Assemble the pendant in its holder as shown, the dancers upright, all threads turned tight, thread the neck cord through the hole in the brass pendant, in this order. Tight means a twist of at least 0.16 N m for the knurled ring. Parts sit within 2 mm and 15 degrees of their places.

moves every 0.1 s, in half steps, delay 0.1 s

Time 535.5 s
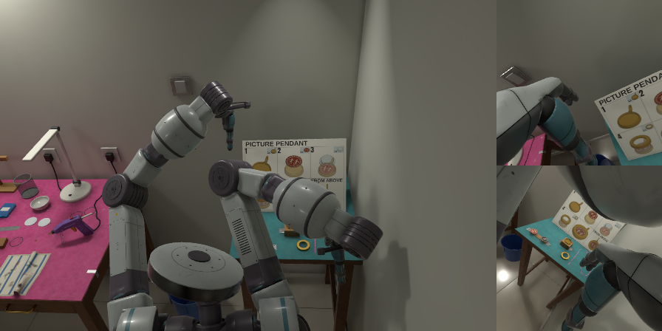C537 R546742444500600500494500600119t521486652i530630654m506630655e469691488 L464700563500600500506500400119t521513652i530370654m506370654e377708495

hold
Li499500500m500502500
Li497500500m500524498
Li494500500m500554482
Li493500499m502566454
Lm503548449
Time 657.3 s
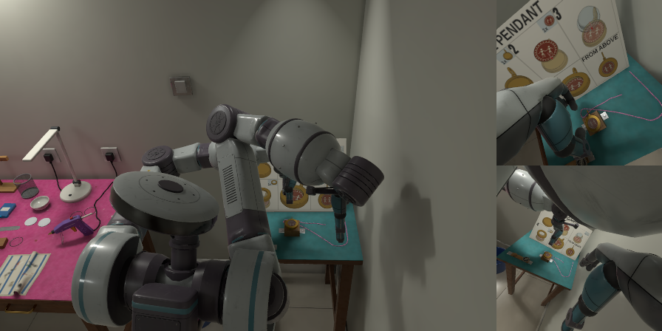C537 R545692440499600500520501598119t521486652i530630654m506630655e473648494 L517752523497589454493454412028t524475633i525409635m509445592e402705530

hold
hold
hold
hold
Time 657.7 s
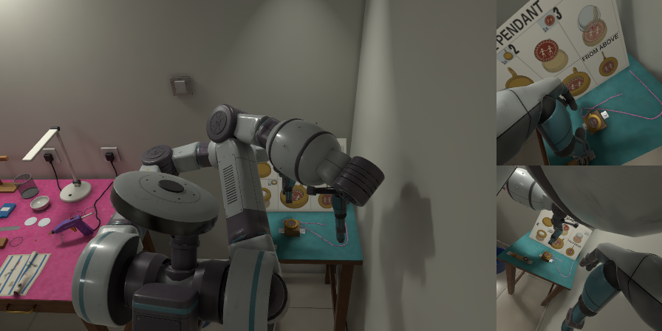C537 R546692440499600500520501598119t521486652i530630654m506630655e473648494 L517752523496588453493453412028t524475633i525409635m509445592e401705530

hold
hold
hold
hold
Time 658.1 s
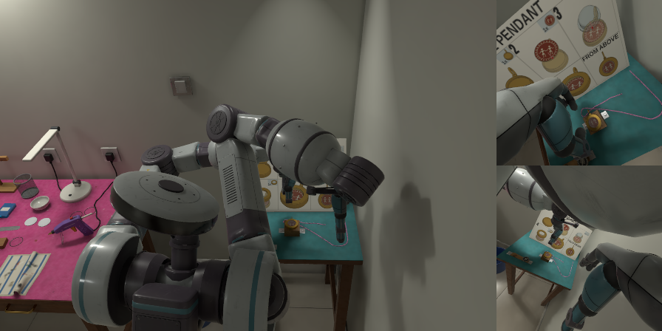C537 R546692440499600500520501598119t521486652i530630654m506630655e473648494 L517752523496588453493453412028t524475633i525409635m509445592e401705530

hold
hold
hold
hold
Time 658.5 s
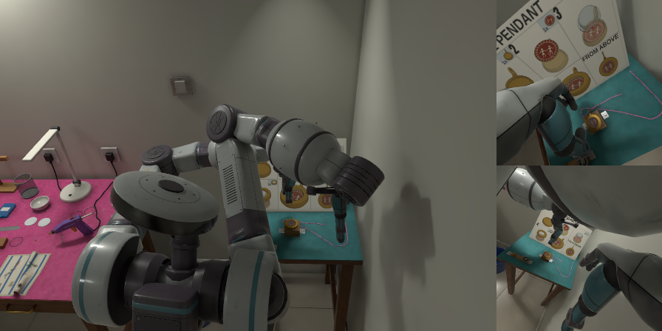C537 R546692440499600500520501598119t521486652i530630654m506630655e473648494 L517752523496588453493453412028t524475633i525409635m509445592e401705530

done
